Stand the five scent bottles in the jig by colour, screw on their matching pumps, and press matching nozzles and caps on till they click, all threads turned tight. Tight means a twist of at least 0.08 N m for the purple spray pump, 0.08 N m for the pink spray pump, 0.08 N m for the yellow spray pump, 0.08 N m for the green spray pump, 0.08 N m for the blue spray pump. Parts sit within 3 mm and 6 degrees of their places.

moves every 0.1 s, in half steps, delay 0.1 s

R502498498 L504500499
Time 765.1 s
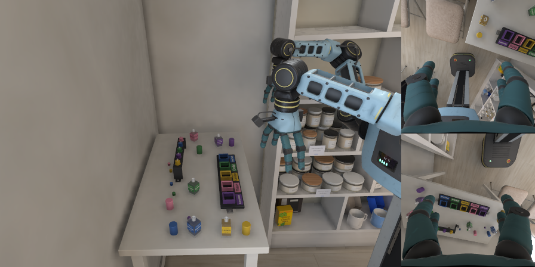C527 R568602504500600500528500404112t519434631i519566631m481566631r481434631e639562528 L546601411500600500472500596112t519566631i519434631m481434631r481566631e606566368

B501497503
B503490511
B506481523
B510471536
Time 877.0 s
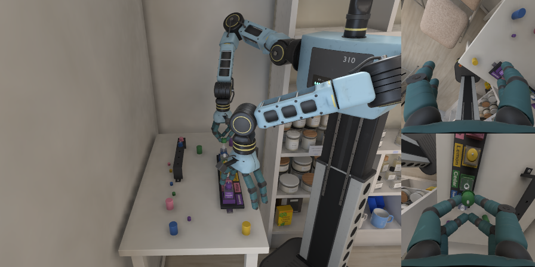C527 R515645521499600500402499481016t518484631i519516631m481506627r481493627e535535570 L519626405500600500442500581112t519566631i519434631m481434631r481566631e589544385

hold
hold
R502504498498500498500
R500512498
R502532498
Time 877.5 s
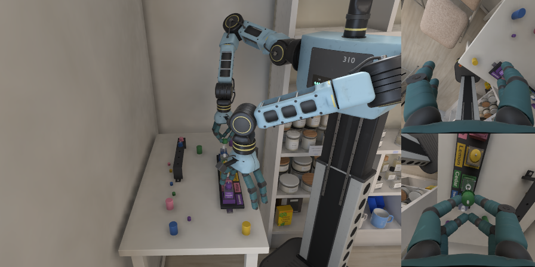C527 R516646521499600500402499479016t518484631i519516631m481506627r481493627e535535570 L519626405500600500442500581112t519566631i519434631m481434631r481566631e589544385

R502550498
R504570501
R504578499
R504568499
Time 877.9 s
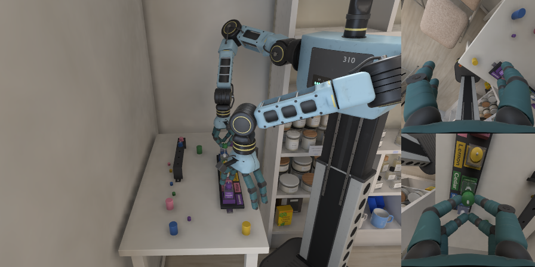C527 R515653521500600499402500479016t518484631i519516631m481506627r481493627e533543571 L519626405500600500442500581112t519566631i519434631m481434631r481566631e589544385

R504548499
R504526501
hold
R504502499
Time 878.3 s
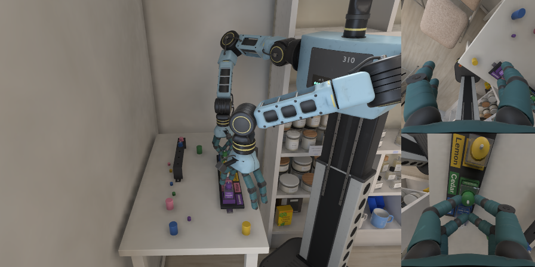C527 R516663521500600499402500479016t518484631i519516631m481506627r481493627e532553572 L519626405500600500442500581112t519566631i519434631m481434631r481566631e589544385

hold
hold
R506500499500524500500i501482493r500506498
R510500500500552500500t500511496i501482492m500494497
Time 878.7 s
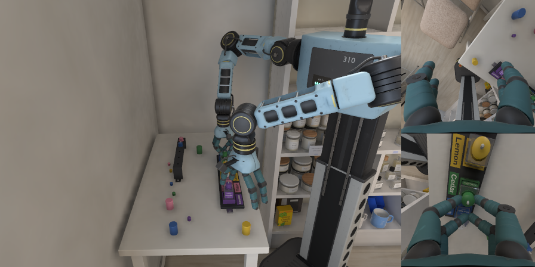C527 R516663521500600499402500480016t518484631i519516631m481506627r481494627e533553572 L519626405500600500442500581112t519566631i519434631m481434631r481566631e589544385

R517500497502592500500i501482492r500506497
R521500496502622500500i501482493
R522500490502642500500i501482493
R523500488502650500500i501482493
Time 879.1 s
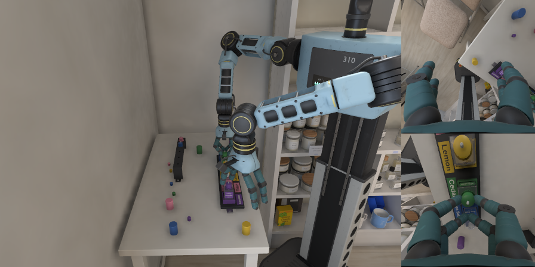C527 R518663521500600500402500521016t518484631i519516630m481506627r481494627e533553572 L519626405500600500442500581112t519566631i519434631m481434631r481566631e589544385

R517500483500652500500i501482492
R514500480500652500500i501482493
R510500477500654500500i501482493
R507502475502654498500i501482493
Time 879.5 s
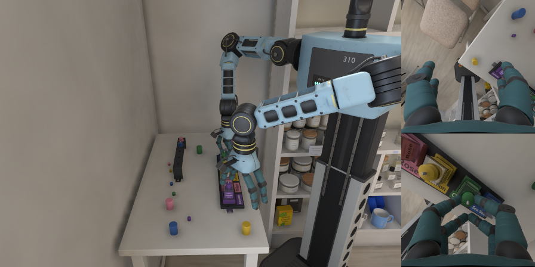C527 R520663518500600500451500587016t518484631i519516630m481506627r481494627e533555572 L519626405500600500442500581112t519566631i519434631m481434631r481566631e589544385

R500502476502654498500i501482492
R496502477502652498500i501482492
R489500480502652500500i501482492
R487500483502654500500i501482492
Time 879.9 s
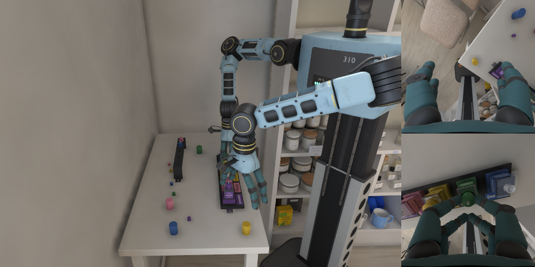C527 R521663515501600501535499594016t518484630i519516630m481506627r481494627e533559572 L519626405500600500442500581112t519566631i519434631m481434631r481566631e589544385

R482500487500654500500i501482492
R481500491500654500500i501482492
R478500496500654500500i501482493
R480500500502654500500i501482493
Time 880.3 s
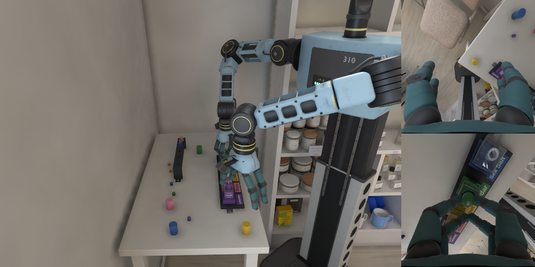C527 R518663512501600500594499533016t518484630i519516630m481506627r481494627e533562571 L519626405500600500442500581112t519566631i519434631m481434631r481566631e589544385

R481502507502652500500i501482492
R482500511502648500500i501482492
R486500512500628500500i501482492
R490500510500602500500t500508497i501486495m500495498r500504498
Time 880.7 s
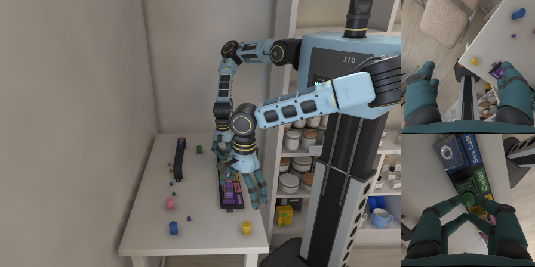C527 R514663512501600500587499450016t518484630i519516630m481506627r481494627e533563571 L519626405500600500442500581112t519566631i519434631m481434631r481566631e589544385

R497500508500564500500t500503499i500495498m500498499r500502499
R499500504t500499500i500501500m500501500r500499500
Rt500497500i500503500m500503500r500497500
Rt500495500i500505500m500505500r500495500
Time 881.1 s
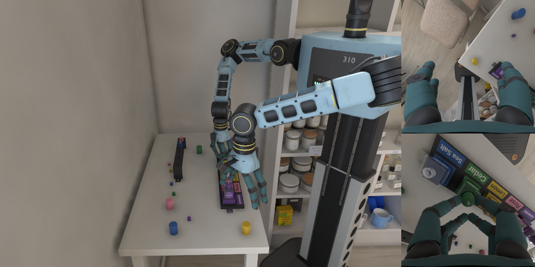C527 R513664514502600499555499416019t518483631i519518631m481507628r481493627e533562571 L519626405500600500442500581112t519566631i519434631m481434631r481566631e589544385

Rt500494500i500506500m500510502r500490502
Rt500497500i500504500m500511503r500489503
Ri500501500m500510503r500490503
R504498499500496500500m500507502
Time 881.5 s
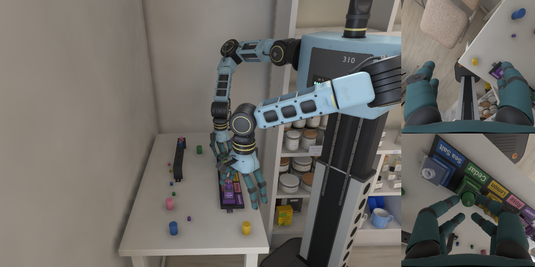C527 R513664514502600499554499416029t518477631i519523631m481515629r481485629e533562571 L519626405500600500442500581112t519566631i519434631m481434631r481566631e589544385

R505498497500478502500r500496501
R507498493500452502500
R512498490500414502500
R516498489500384500500m500501500
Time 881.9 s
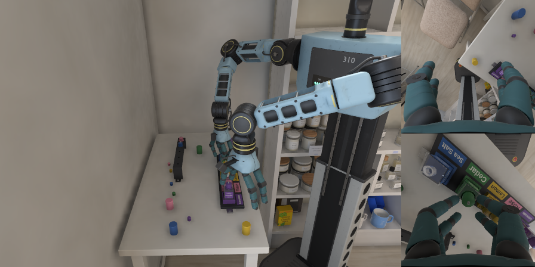C527 R513664514501600499563499422029t518477631i519523631m481521631r481479631e533562571 L519626405500600500441500581112t519566631i519434631m481434631r481566631e589544385

R520498489500366500500
R523498494500358500500
R525498496498356500500
R524498500498356500500
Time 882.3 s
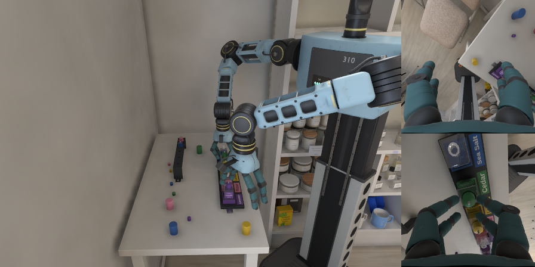C527 R516664512501600500600499492029t518478631i519523631m481522631r481478631e533563571 L519626405500600500442500581112t519566631i519434631m481434631r481566631e589544385

R523498506498356500500
R521498510498356502500
R520498514498356502500
R517498517498356502500
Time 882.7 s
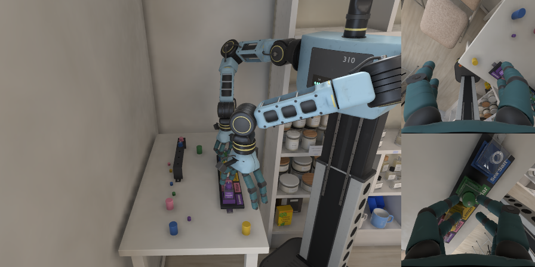C527 R519663513501600500580499560029t518478631i519523631m481522631r481478631e533562571 L519626405500600500442500581112t519566631i519434631m481434631r481566631e589544385

R513498519500356500500
R508498522500356500500
R504498521500356500500
R498498522498356500500
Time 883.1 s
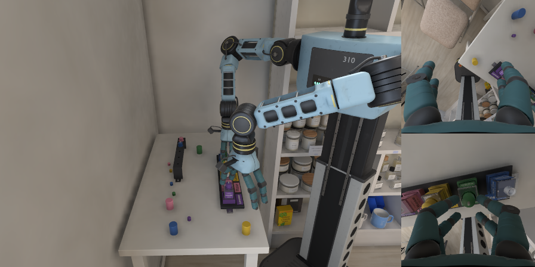C527 R521663516500600500500500600029t518478631i519523631m481522631r481478631e533557572 L519626405500600500442500581112t519566631i519434631m481434631r481566631e589544385

R494498519498356500500
R491498519498356500500
R487498514498356500500
R486498512498356500500
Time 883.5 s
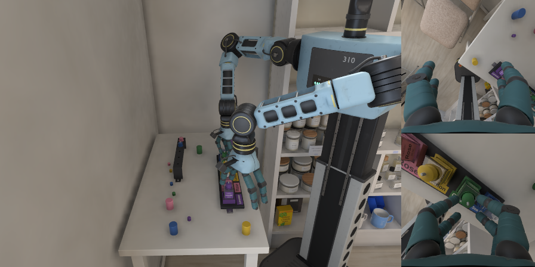C527 R520663519501600500434501575029t518478631i519523631m481522631r481478631e533554572 L519626405500600500442500581112t519566631i519434631m481434631r481566631e589544385

R482498507498356502500
R481498505500360502500
R484498501500378502500
R488500500500404500500
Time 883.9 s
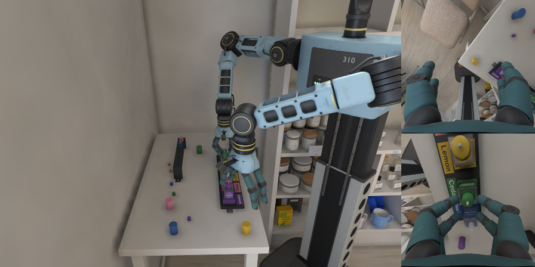C527 R516663521501600499400501503029t518478631i519523631m481522631r481478631e532553572 L519626405500600500442500581112t519566631i519434631m481434631r481566631e589544385

R494500499500440500500
hold
R502498498
hold
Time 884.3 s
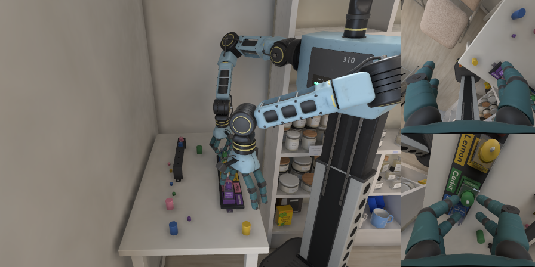C527 R514663521501600500408501460029t518478631i519523631m481522631r481478631e532554572 L519626405500600500442500581112t519566631i519434631m481434631r481566631e589544385

hold
Rt500504500i500496500m500495500r500504500
Rt500510500i500490500m500489500r500510500
R504498501t500506500i500494500m500494500r500506500
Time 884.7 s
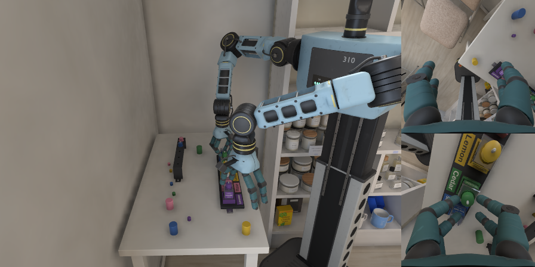C527 R515663521501600500408500460025t518480631i519521631m481520631r481480631e532554572 L519626405500600500442500581112t519566631i519434631m481434631r481566631e589544385

Rt500502499i500495498m500495498r500505498
Rt500505497i500490496m500492496r500508496
R504498501500504502500t500509496i500484493m500487494r500513494
R506498501500524500500
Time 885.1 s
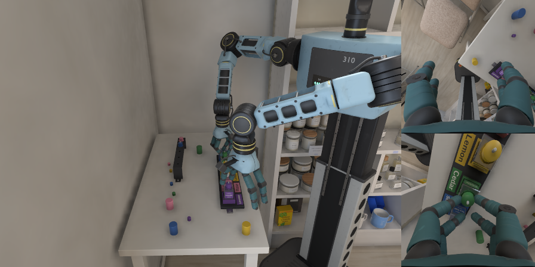C527 R515663521501600500408500460018t518483630i519517630m481511629r481489628e532554572 L519626405500600500442500581112t519566631i519434631m481434631r481566631e589544385

R512498502500550500500t500511497i500484494m500491497r500509497
R518498501500588500500
R522498500502620500500i500484494
R523498496502640500500m500494497
